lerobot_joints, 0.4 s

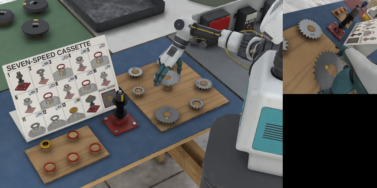R joints 8 59 69 92 -80 -80, 367 -545 65, -2 -3 -100, 53 85 -4, 96, tips 16 -1 124, 26 138 103, 4 126 121, -10 41 66, -21 39 60. Torso joints 430. Base. Camera 120 1005 1296, 18 -74 -65, -97 -26 3
{"j1.pos": 8.5, "j2.pos": 59.2, "j3.pos": 69.3, "j4.pos": 92.2, "j5.pos": -79.7, "j6.pos": -79.6, "grip.pos": 100, "thumb_x.pos": 16.1, "thumb_y.pos": -0.6, "thumb_z.pos": 124.2, "index_x.pos": 25.9, "index_y.pos": 138.3, "index_z.pos": 102.7, "middle_x.pos": 3.9, "middle_y.pos": 126.3, "middle_z.pos": 120.7, "ring_x.pos": -9.6, "ring_y.pos": 40.5, "ring_z.pos": 66.4, "little_x.pos": -21.2, "little_y.pos": 39.1, "little_z.pos": 59.7, "t1.pos": 429.7, "forward.pos": 0.0, "left.pos": 0.0, "turn_left.pos": 0.0}

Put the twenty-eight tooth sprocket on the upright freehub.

{"j1.pos": 4.8, "j2.pos": 66.3, "j3.pos": 89.0, "j4.pos": 95.7, "j5.pos": -75.7, "j6.pos": -58.7, "grip.pos": 100, "thumb_x.pos": 15.2, "thumb_y.pos": 2.2, "thumb_z.pos": 124.9, "index_x.pos": 26.0, "index_y.pos": 138.4, "index_z.pos": 102.5, "middle_x.pos": 4.4, "middle_y.pos": 119.5, "middle_z.pos": 123.7, "ring_x.pos": -9.7, "ring_y.pos": 40.6, "ring_z.pos": 66.6, "little_x.pos": -21.0, "little_y.pos": 39.2, "little_z.pos": 59.9, "t1.pos": 429.7, "forward.pos": 0.1, "left.pos": 0.0, "turn_left.pos": 0.0}
